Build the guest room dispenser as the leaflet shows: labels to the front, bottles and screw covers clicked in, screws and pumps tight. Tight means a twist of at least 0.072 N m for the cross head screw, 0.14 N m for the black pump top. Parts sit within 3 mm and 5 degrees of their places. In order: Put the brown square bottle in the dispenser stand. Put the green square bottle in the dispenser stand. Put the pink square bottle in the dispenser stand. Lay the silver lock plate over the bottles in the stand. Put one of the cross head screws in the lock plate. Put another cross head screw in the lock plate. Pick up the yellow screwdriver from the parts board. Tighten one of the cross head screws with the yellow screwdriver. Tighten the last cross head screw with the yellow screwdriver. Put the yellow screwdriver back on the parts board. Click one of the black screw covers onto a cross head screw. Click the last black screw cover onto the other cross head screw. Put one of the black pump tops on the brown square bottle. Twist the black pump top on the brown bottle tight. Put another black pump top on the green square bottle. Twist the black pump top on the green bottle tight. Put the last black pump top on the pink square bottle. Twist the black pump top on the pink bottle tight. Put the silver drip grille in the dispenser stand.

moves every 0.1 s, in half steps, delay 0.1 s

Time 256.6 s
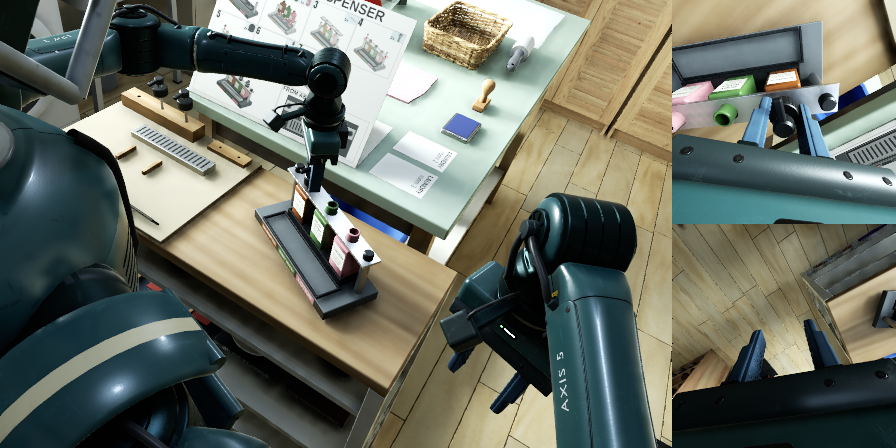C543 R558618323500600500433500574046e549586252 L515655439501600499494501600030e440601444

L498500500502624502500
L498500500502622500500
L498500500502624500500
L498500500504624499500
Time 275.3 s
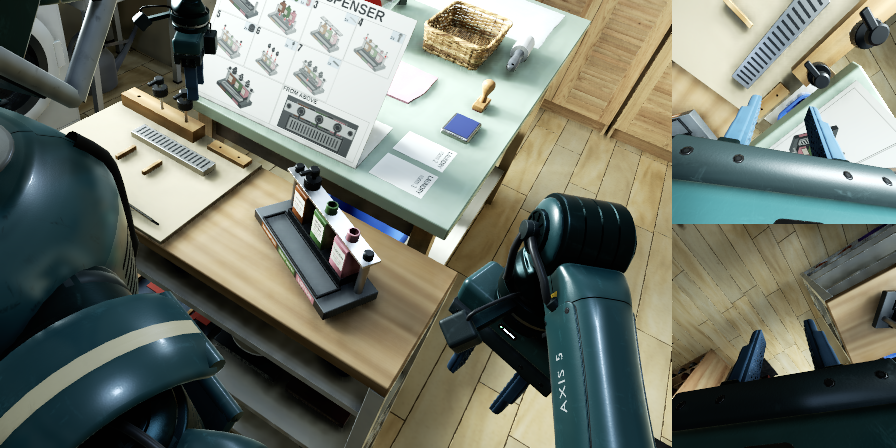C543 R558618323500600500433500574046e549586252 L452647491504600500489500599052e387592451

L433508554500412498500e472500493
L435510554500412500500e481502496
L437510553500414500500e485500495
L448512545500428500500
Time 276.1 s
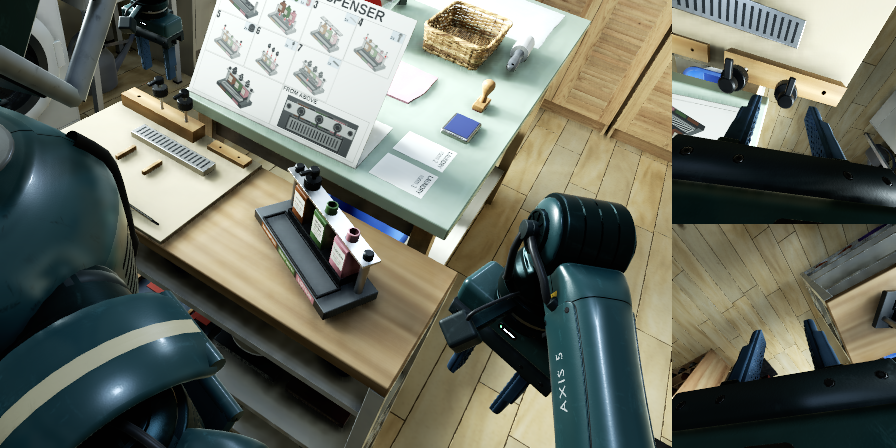C543 R558618323500600500433500574046e549586252 L431652509503600505411501545052e380593449

L498502500
hold
hold
L502504500
L502510500500500502500
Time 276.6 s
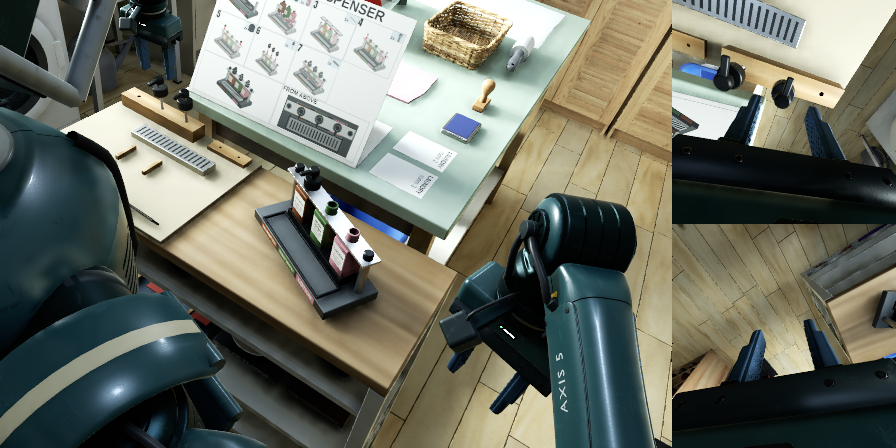C543 R558618323500600500433500574046e549586252 L430652509503600505410501543052e380593449

L502520498
L502528498501502504490
L502532500
L502532500
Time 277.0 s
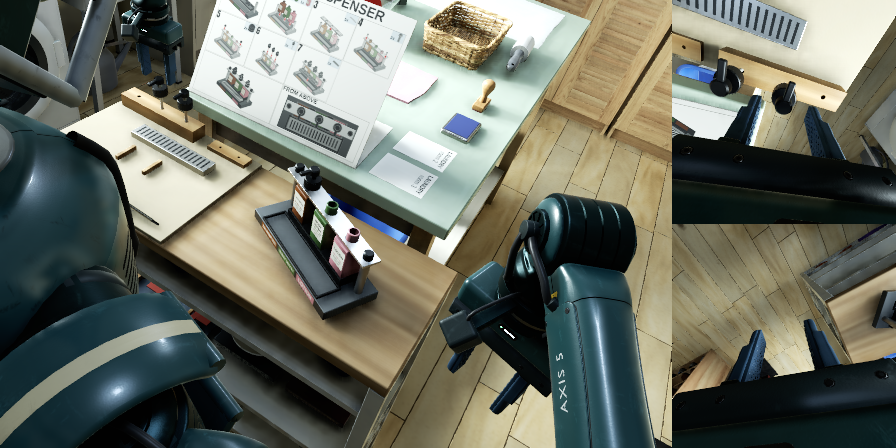C543 R558618323500600500433500574046e549586252 L431656509502600505410499543047e380594449

L500530500
L498528500
L500520502502500500500
L500514502
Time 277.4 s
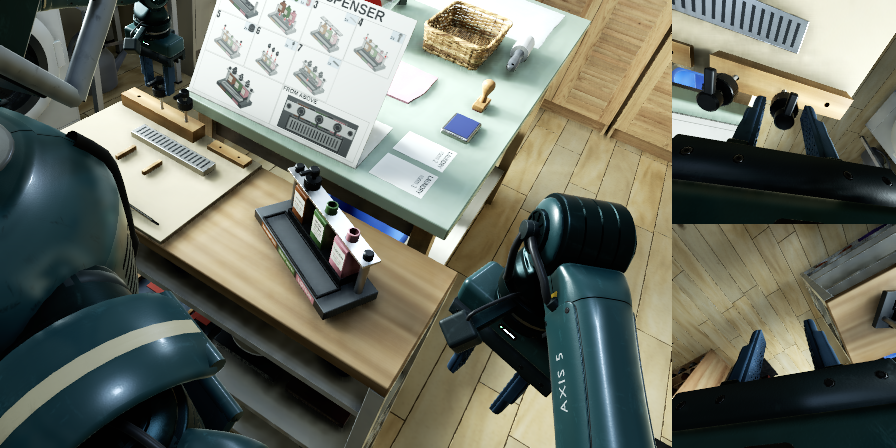C543 R558618323500600500433500574046e549586252 L431662509501600505410499544042e381596450

hold
hold
hold
L500500500500500500460
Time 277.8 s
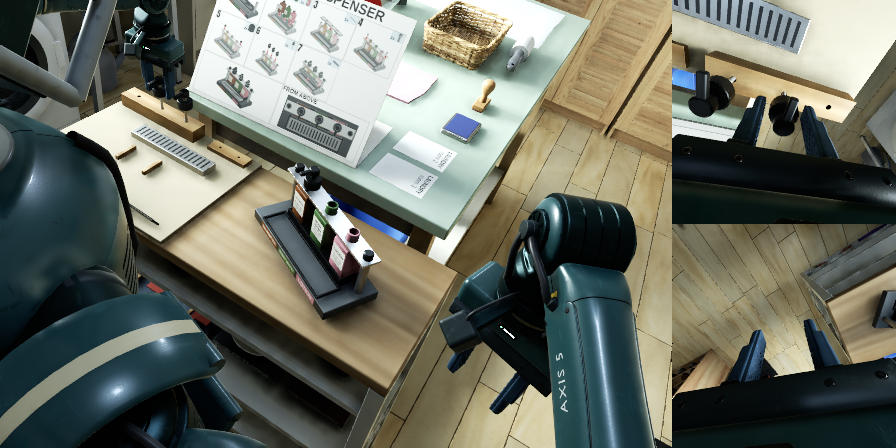C543 R558618323500600500433500574046e549586252 L431664509501600506410498544042e381596450

L500500500500500500460
L500500500500500500462
hold
hold
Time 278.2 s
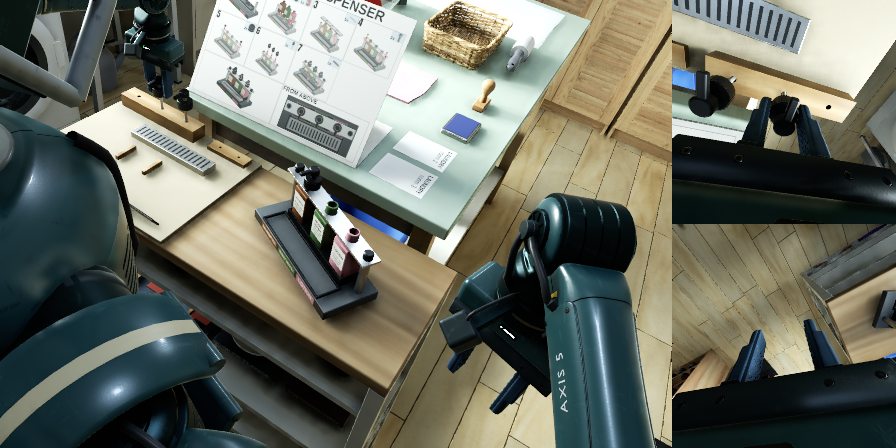C543 R558618323500600500433500574046e549586252 L431664509501600506410498544030e381596450

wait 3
L500492500
L500484500
L500470498
L499458496
L499448496
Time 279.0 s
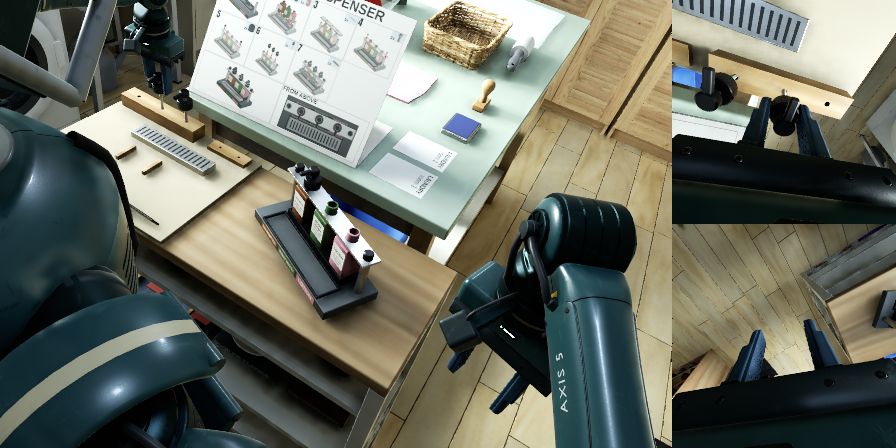C543 R558618323500600500433500574046e549586252 L431661509501600506410498544030e381596450

L499444496
L501450496
Re500502500 L503456495e500482500
L510456490
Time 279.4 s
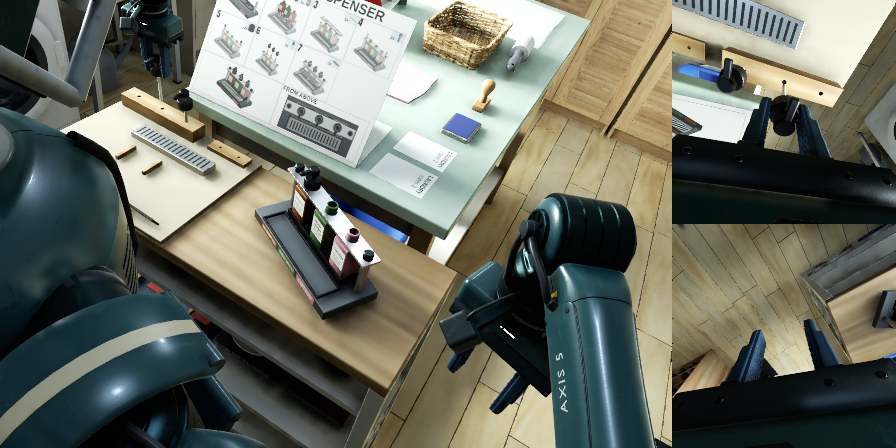C543 R558618323500600500433500574046e549586252 L431650508501600506410498544030e379593449

L519448482498502500500
L531438469498506502500
L545432458498508500500
L559442447500508500500
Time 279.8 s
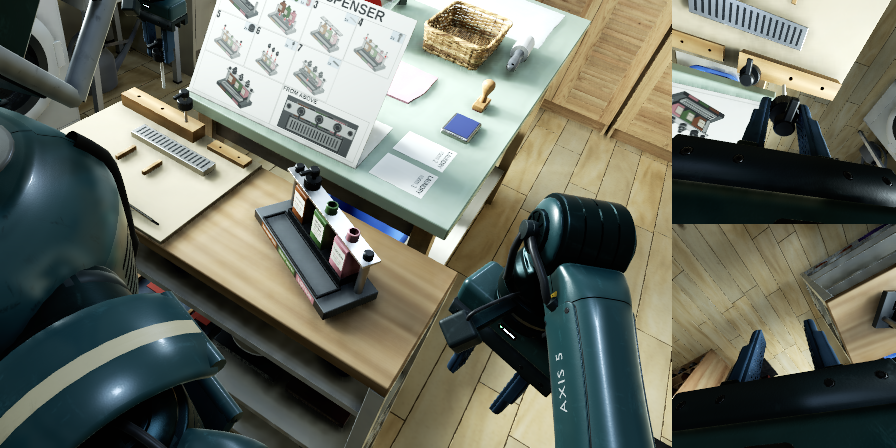C543 R558618323500600500433500574046e549587252 L435639504501600505411498545030e380590449

L569456437498510500500
L579474427498512500500
L586486421498512500500e538486509
L590494419498514500500
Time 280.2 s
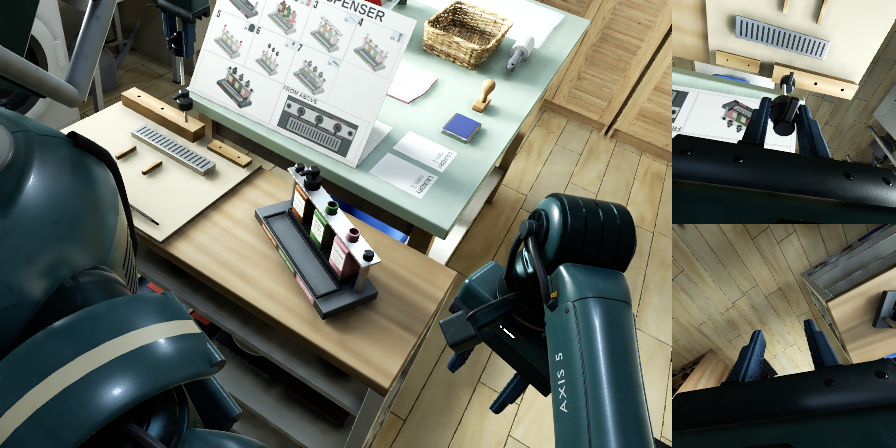C543 R558618323500600500433500574046e549587252 L449629492501600505414498552030e385587451

L592494418498514500500
L588494421498512500500
L588494419498512500500
L588494419498514500500e568488503
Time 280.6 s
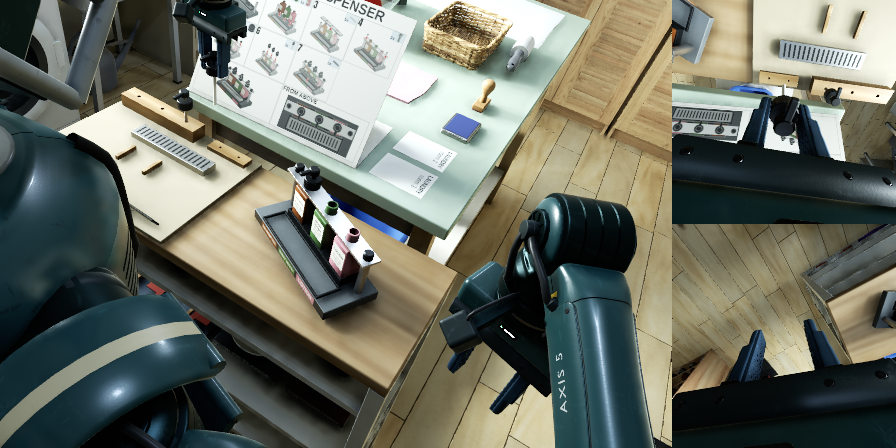C543 R558618323500600500433500574046e549587252 L467628475501600504420498559030e396585453

L591494416498514500500e575486499
L590492419498514498500e583488496
L590494419496514499500e588494490
L590494421498512500500e591492484
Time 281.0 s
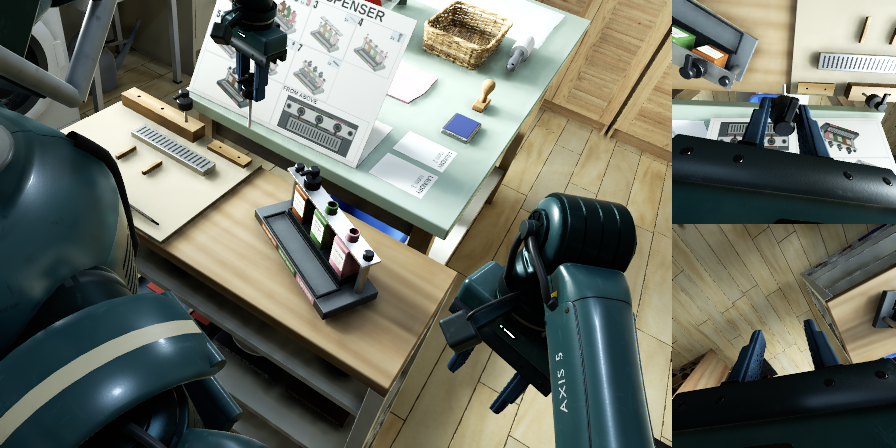C543 R558618323500600500433500574046e549586252 L486627458501600503426498567030e411583453

L590494421498512500500e591490477
L586494421498512500500e586490472
L581498425498512500500e583492467
L577506427500512500500
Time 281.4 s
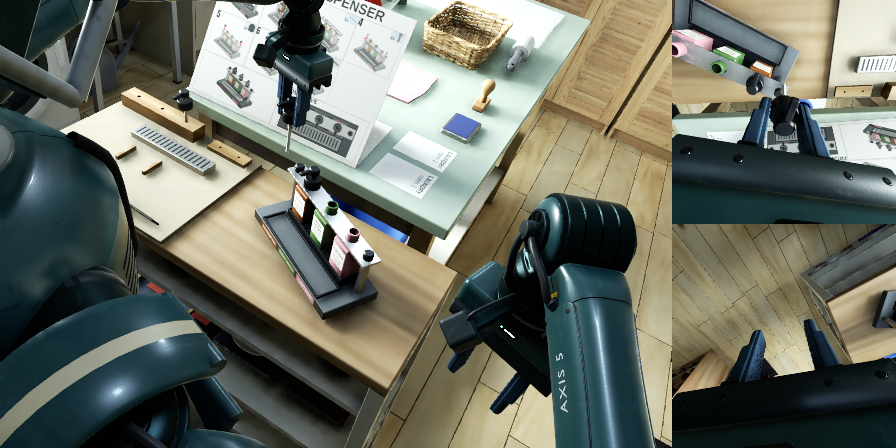C543 R558618323500600500433500574046e549587252 L505625442500600501432499573030e430581448

L572514434500512498500
L562522445500510498500
L550528455500508500500
L533526471
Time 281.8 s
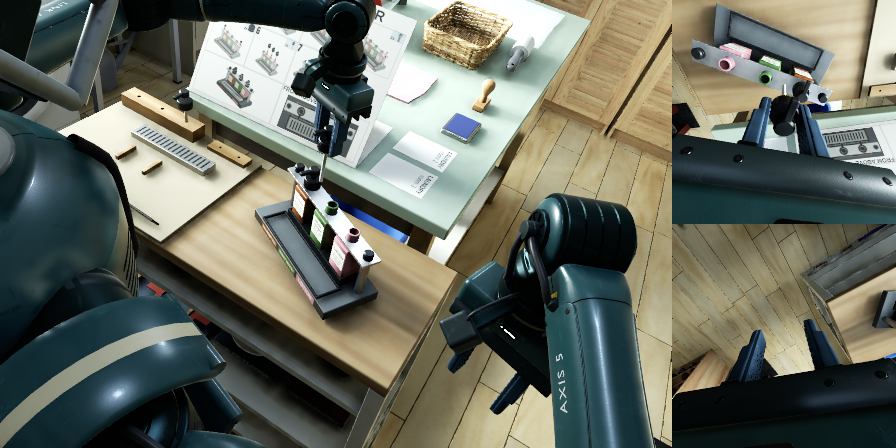C543 R558618323500600500433500574046e549587252 L520628428500600501438500579030e446582441

L519520484
L509510494
hold
hold
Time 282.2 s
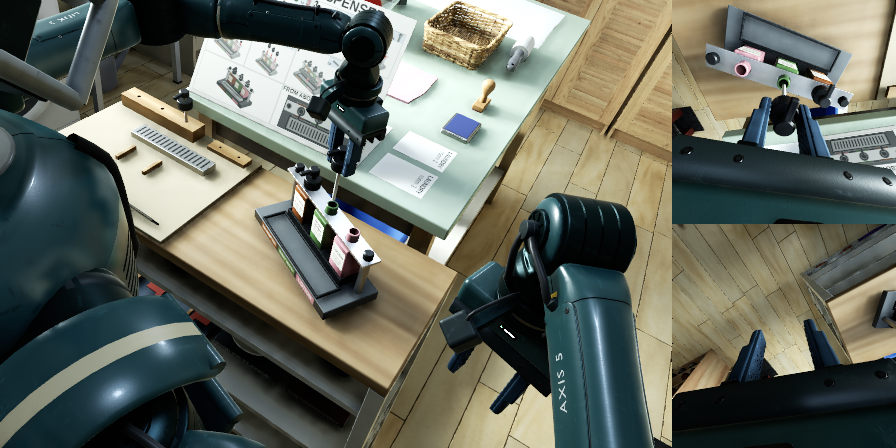C543 R558618323500600500433500574046e549587252 L525632424500600501440499580030e451584438

hold
L498506500498498498500
L498516500
L498534500500496500500
L498548500
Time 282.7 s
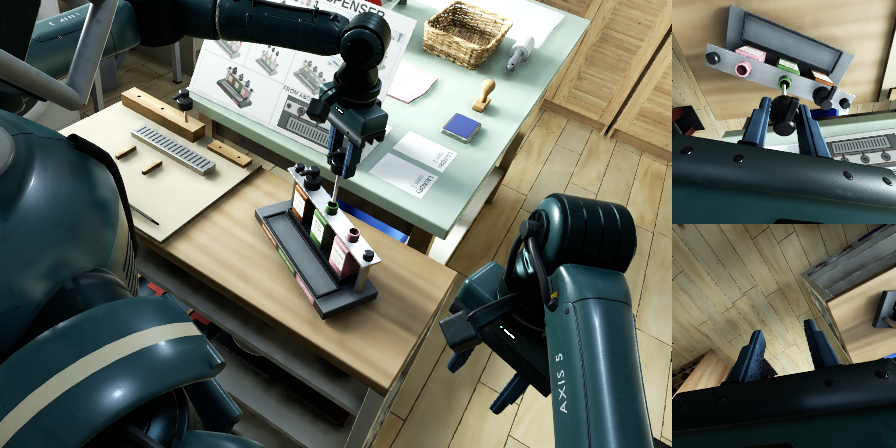C543 R558618323500600500433500574046e549587252 L524634424501600500439501579030e450585438

L500548498500498500500
L500536500e498512502
L500520500
hold
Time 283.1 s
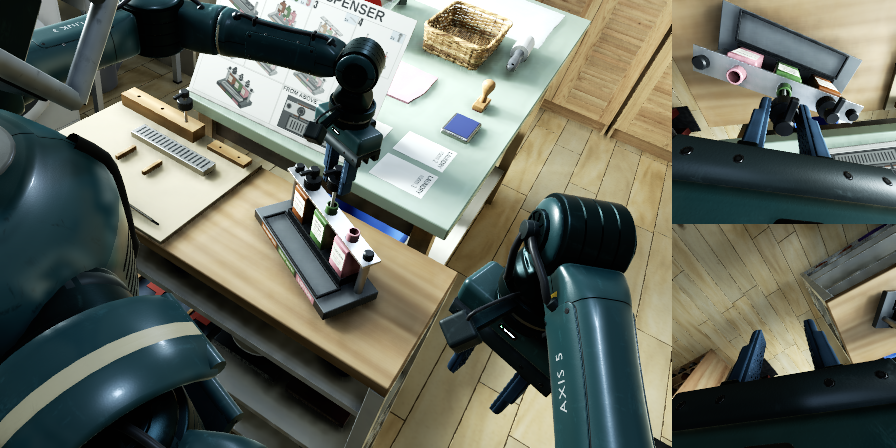C543 R558618323500600500433500574046e549587252 L524643424500600500438500578030e450589439

hold
hold
L500508500
L500518500
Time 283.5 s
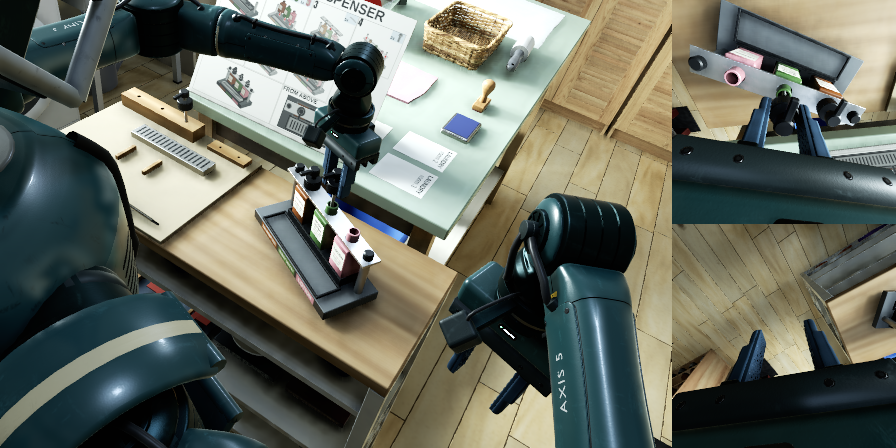C543 R558618323500600500433500574046e549587252 L524643424500600500438500578030e450589439

L500530500
L502532500
L502528500
L502520502
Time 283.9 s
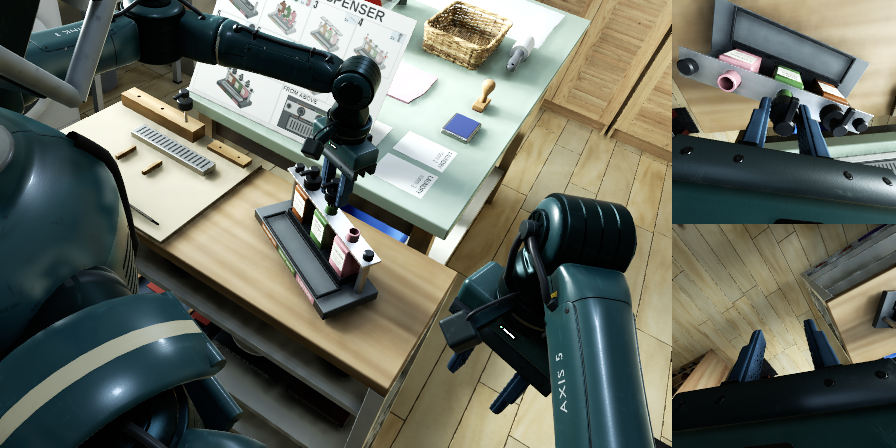C543 R558618323500600500433500574046e549587252 L524649424500600500438500578030e450592439

L502516502
L500514500
L500512500
L500510500
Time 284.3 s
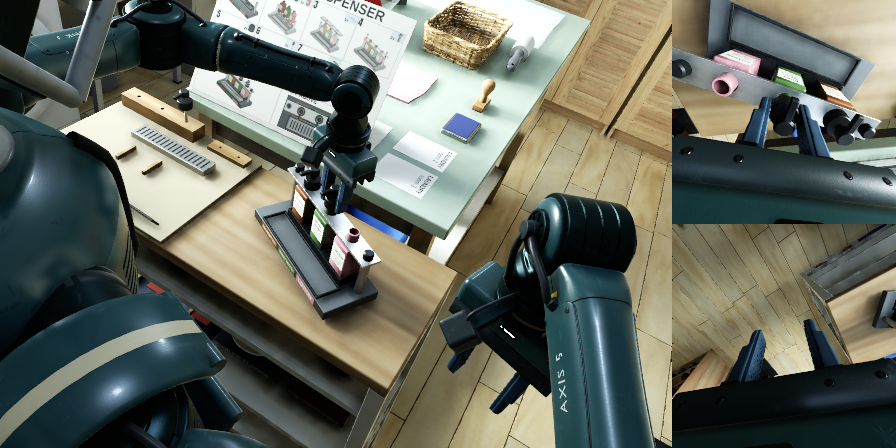C543 R558618323500600500433500574046e549587252 L525653424500600500438500578030e451594438

L500506500
hold
hold
L500502500500546500500
L500502500500594500500e500496500
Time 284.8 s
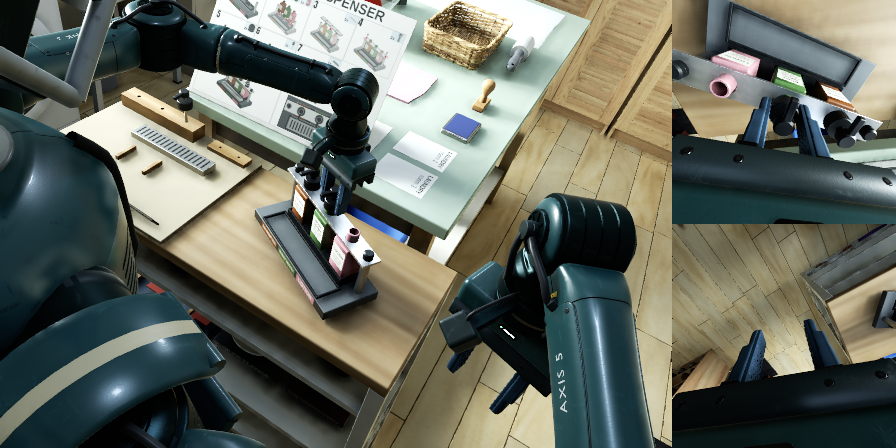C543 R558618323500600500433500574046e549587252 L525653424500600500438500578030e451594438

L498502500502618500500
L498502500502618500500
L498502502502618500500
L498502502502620500500e498498502
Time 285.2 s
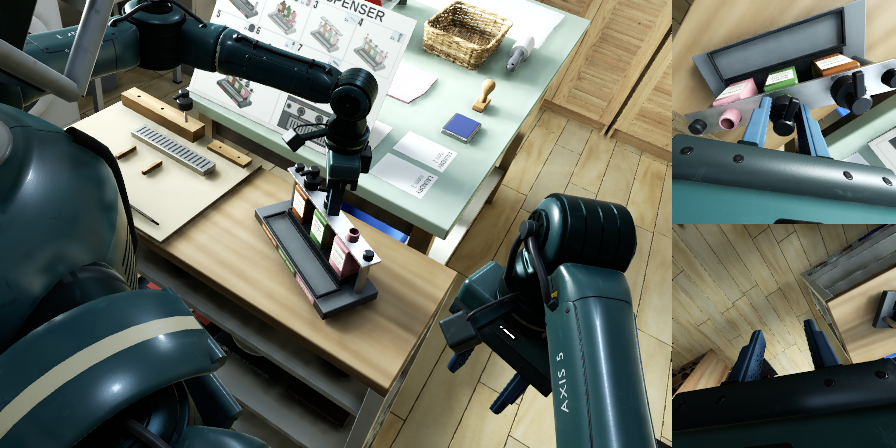C543 R558618323500600500433500574046e549586252 L525653424501600500507500600030e450594439

Re500504502 L498502502502620500500
L500502502502620500500
L500502502504620499500
L501502504504620499500
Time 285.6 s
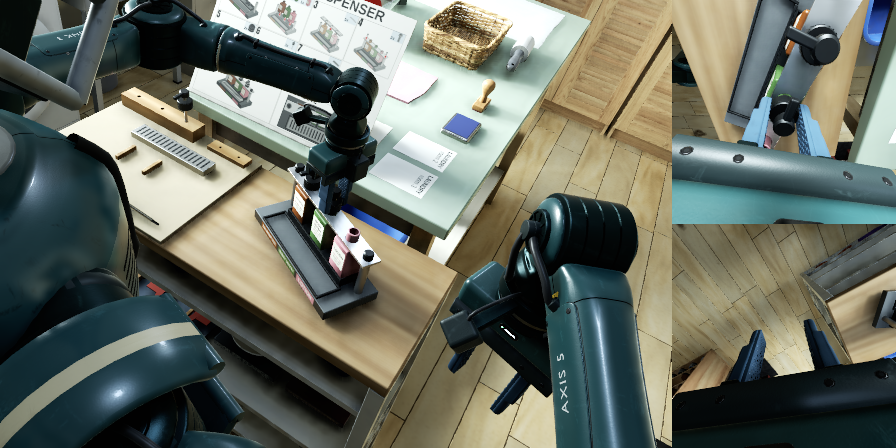C543 R558618323500600500433500574046e549586252 L525654424500600498580501560030e450594439

L501502504504618499500
L501502504502620500500e500494500
L501502504502620500500
L503502504502620500500
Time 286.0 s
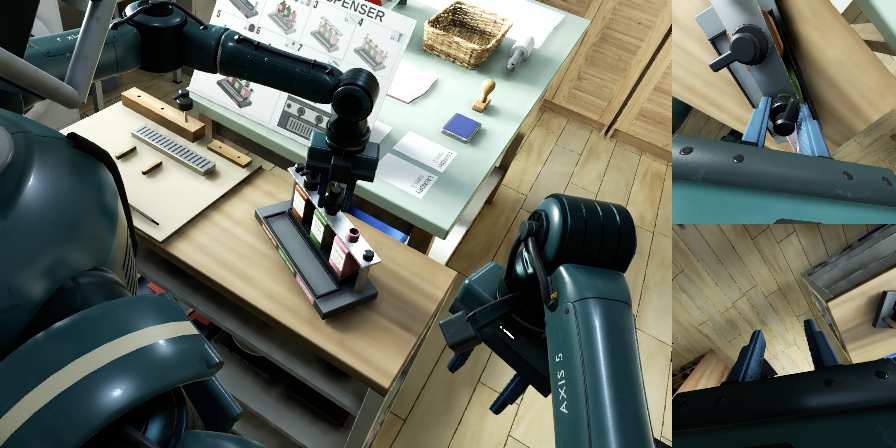C543 R558618323500600500433500574046e549587252 L524654424499600499598500479030e451594438

L503502504502618498500
L503502504502620498500e500496500
L502502502504620497500
L502500502502612498500
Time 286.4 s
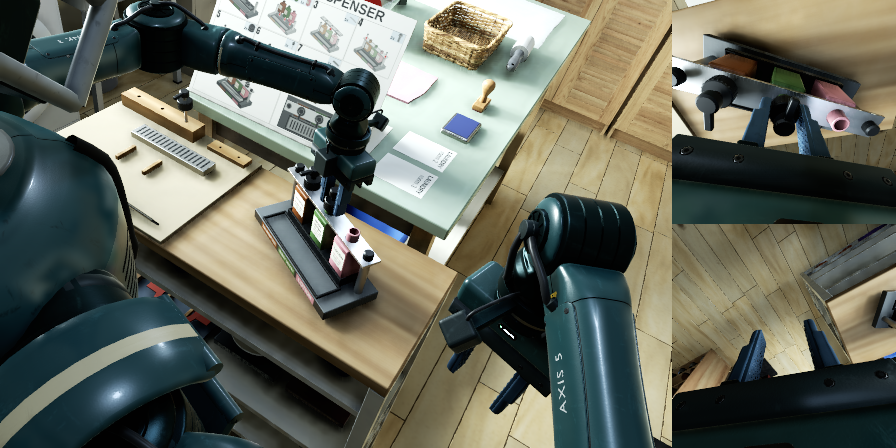C543 R558618323500600500433500574046e549586252 L524654424499600499539500408030e451594438

L502500502502572500500
L502500502502528500500
hold
hold
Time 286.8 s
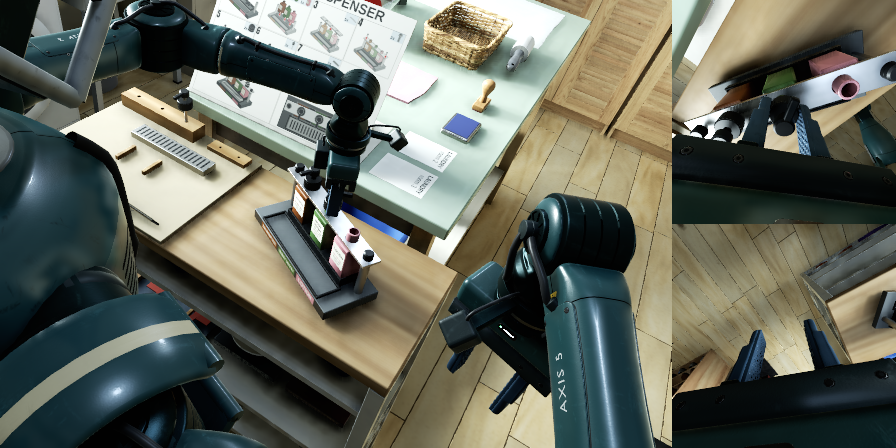C543 R558618323500600500433500574046e549586252 L524654424499600500497500400030e451594438

L502500502502500500510
hold
hold
hold
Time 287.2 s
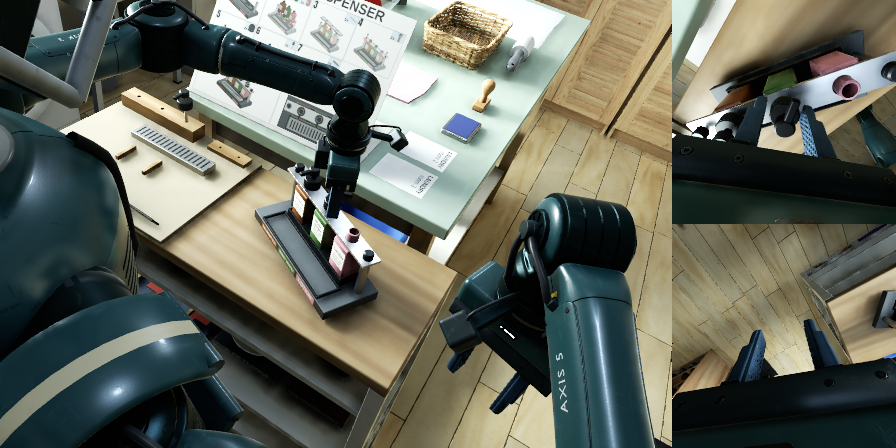C543 R558618323500600500433500574046e549586252 L525654424499600500496500400040e451594438

L500488500
L500470500
L500454500
L500450500
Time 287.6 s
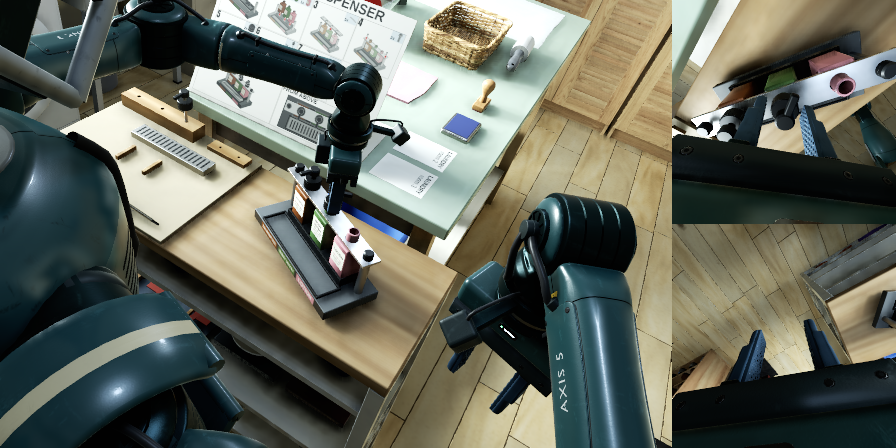C543 R558618323500600500433500574046e549586252 L525650424499600501497501400040e451593438

L500462500498474500500e498478500
Re500502500 L500482500498426500500e498486500
L500496500498390500500e496494501
L500502500500378500500
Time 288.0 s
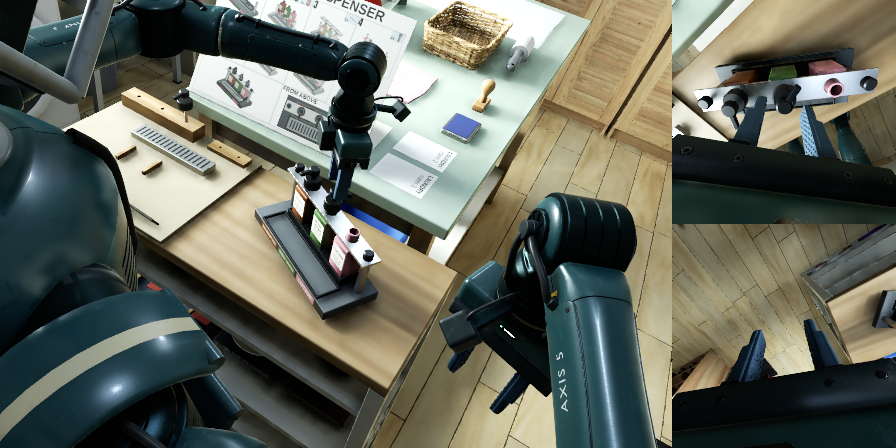C543 R558618323500600500433500574046e549586252 L525644424499600500530500405040e451589438

L500498500500376500500
L498500498498376500500e500494500
Re500500500 L498502500498376500500
L500500502500376500500
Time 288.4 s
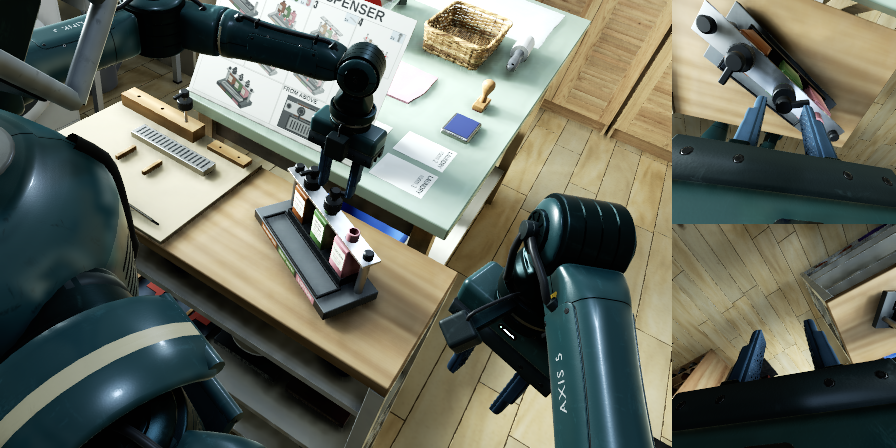C543 R558619323500600500433500574046e549587252 L524644424499600499593500463040e451589438

L500498500500376500500
L500502498498376500500
L500500498498378500500
L500500500498374500500e500496500
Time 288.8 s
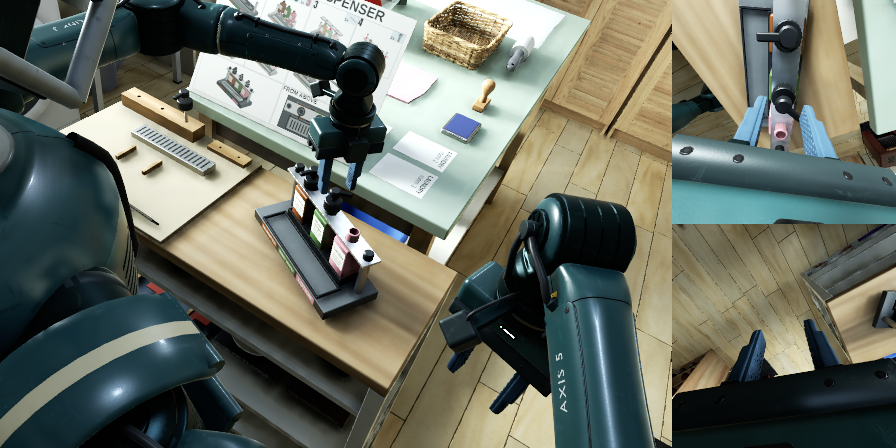C543 R558618323500600500433500574046e549586252 L525644424500600499588500548040e451588438

L500500500500376500500
L500500500500378500500
L500500498498376500500e500494500
L500500498498376498500
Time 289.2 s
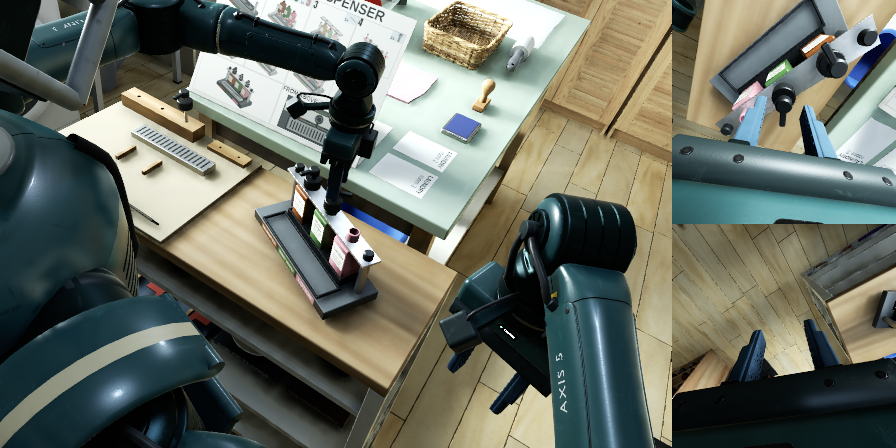C543 R558618323500600500433500574046e549587252 L525644424500600500518500598040e450588438

L500500500500376498500
L500502500498376500500
L500500500498376500500e504492497
L502500500498378500500
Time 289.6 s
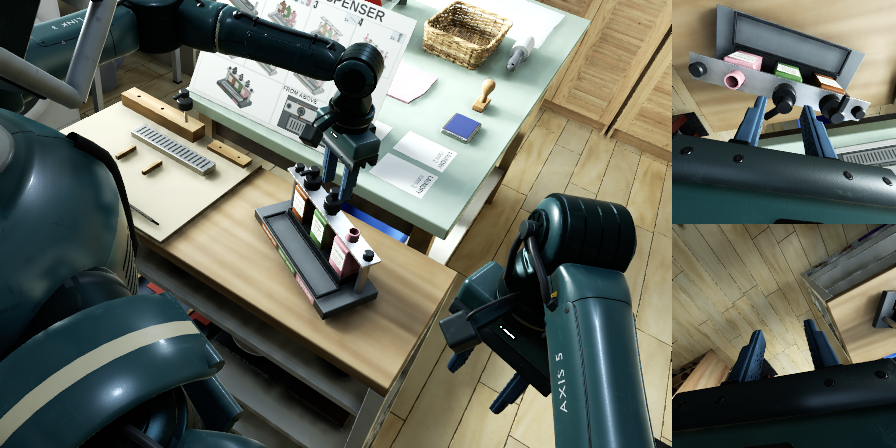C543 R558618323500600500433500574046e549586252 L524644424501600500435500576040e450587439

L502498500500376500500
L500500500498376500500
L500500500498376500500e498496500
L500500502498378500500
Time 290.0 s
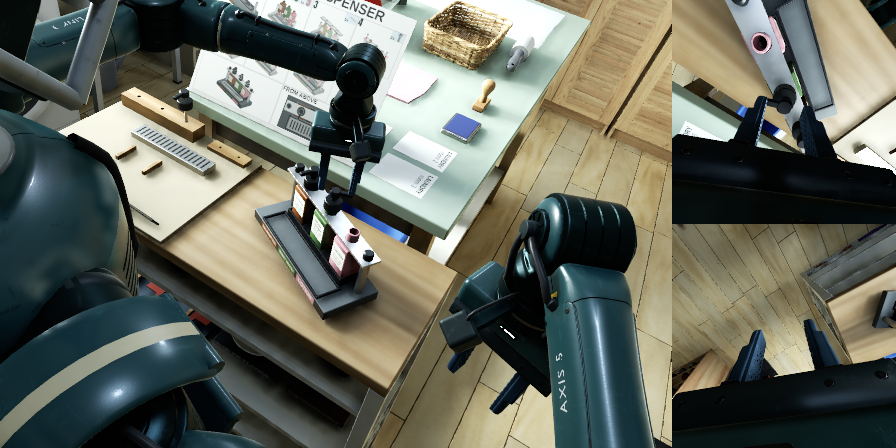C543 R558618323500600500433500574046e549587252 L525644424500600500400500498040e451586438

L502500500500378500500e500492498
L500502500500376500500
L500510500500404500500
L500530500500450500500e498510500
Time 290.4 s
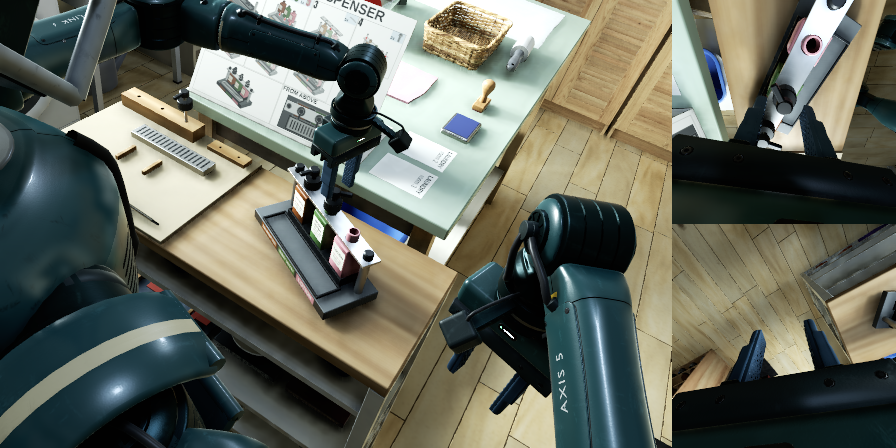C543 R558618323500600500433500574046e549586252 L525644424500600501437500422040e451585438

L500546500500486500500e502516500
L502548500e500520500
L500536500e502516500
L500520500
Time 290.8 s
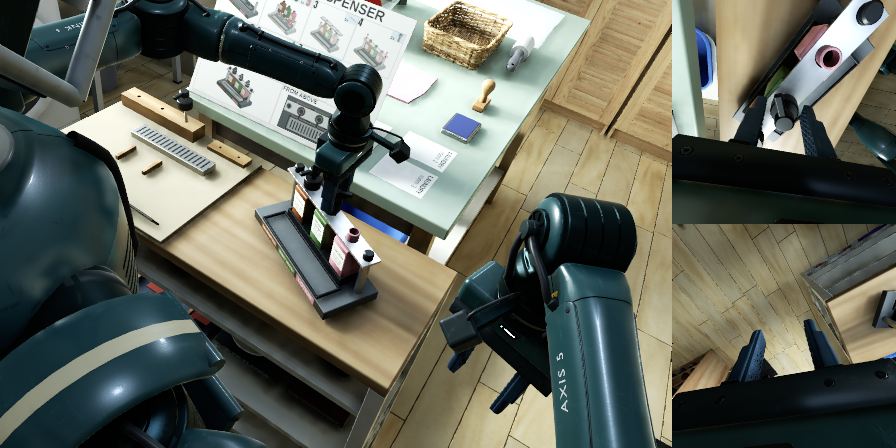C543 R558618323500600500433500574046e549586252 L525653424499600501447500415040e452588438

L500504502500500498460
hold
L500500500500500500500
L500500502
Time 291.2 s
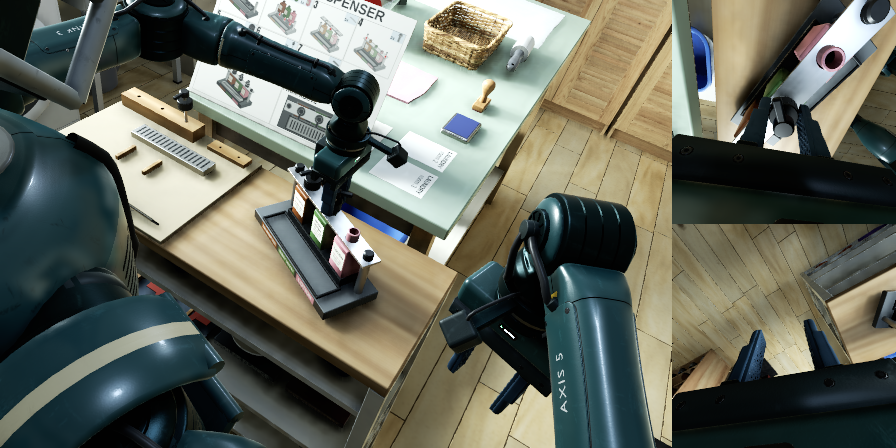C543 R558618323500600500433500574046e549587252 L525654424500600500447500415030e451589438

hold
hold
L500500502500526500500
L500500502502574500500
L500500500502610500500
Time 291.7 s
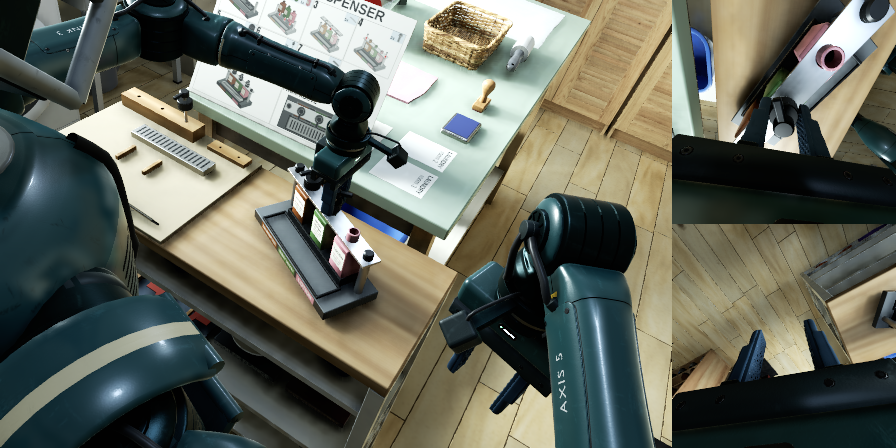C543 R558618323500600500433500574046e549587252 L525654424500600500442500418030e451590438

L500500502502622500500e502498500
L500500502502624500500
L500500502502622500500
L500500502502624500500e496504503
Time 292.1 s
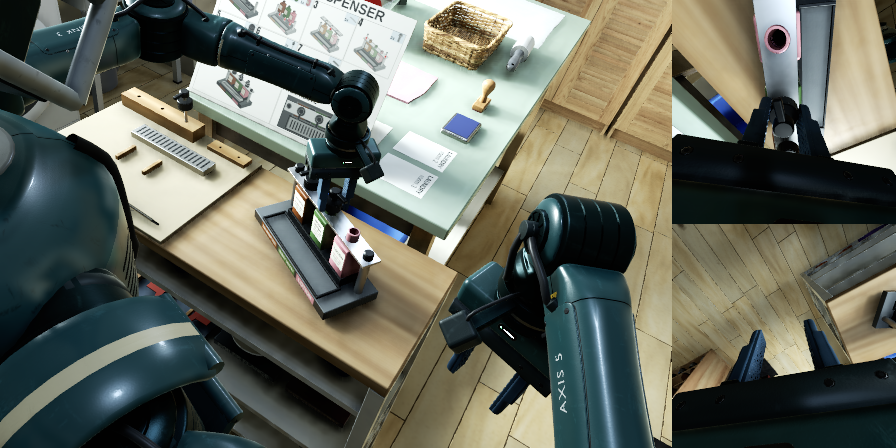C543 R558618323500600500433500574046e549587252 L525654424500600500401500487030e451590438

L500500502502624498500
L500500502502624498500
Re500504500 L500500502502624500500e498500500
L500500502502624500500
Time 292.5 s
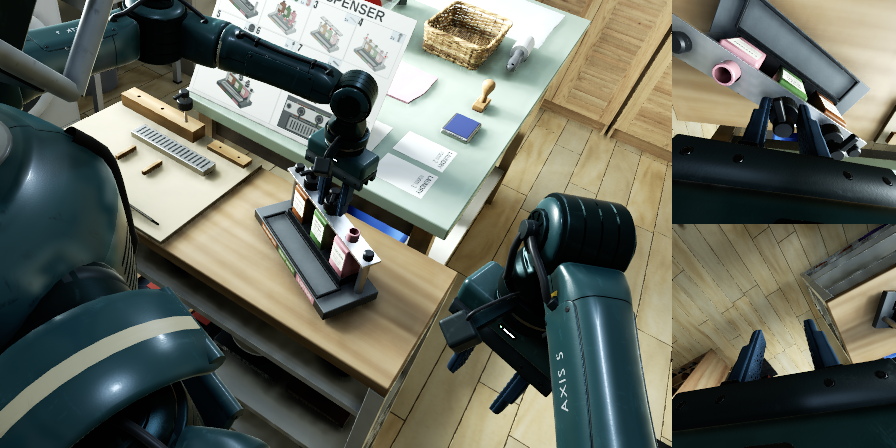C543 R558618323500600500433500574046e549585252 L524654424500600500427500568030e451592438

L500500502502624498500
L500500502502624498500e500502502
L502500502502624500500
L502500502502624500500
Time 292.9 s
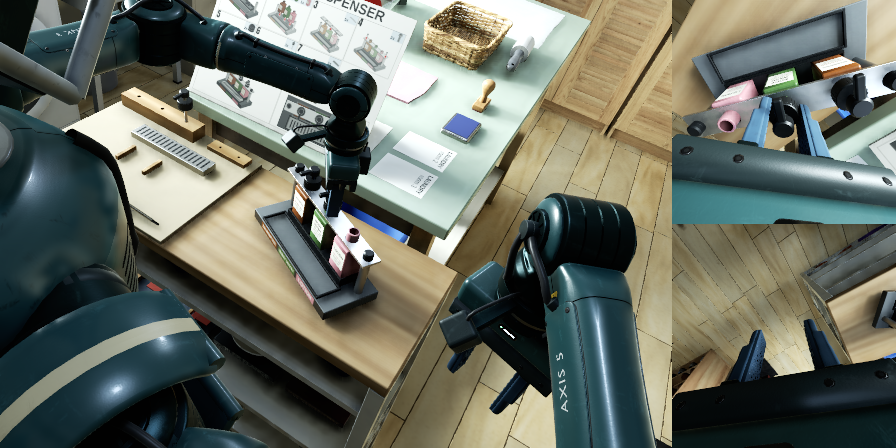C543 R558618323500600500433500574046e549586252 L524654424500600499518501598030e451592438

Re500502500 L502500502502624498500e500498500
L502500502502624498500
L502500502504624497500
L502500502504622497500
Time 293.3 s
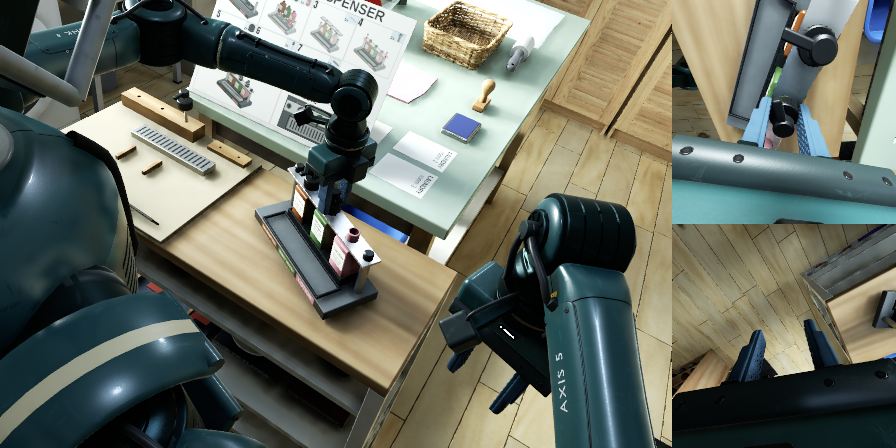C543 R558618323500600500433500574046e549586252 L524654424500600498582501557030e451592438

L502500502502624498500e502496502
L502500502502624498500
L502500502502624498500
L502500502502624498500
